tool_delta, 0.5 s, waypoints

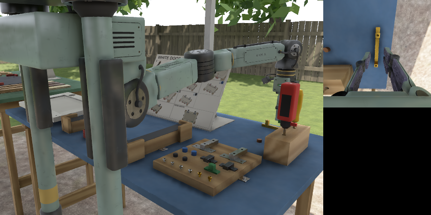R 456 298 1014, 0 100 0, 70 0 72, 34. Base. Camera 360, 0 26 97, 100 0 0

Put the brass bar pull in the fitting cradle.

R501499540500500506500 B500500500
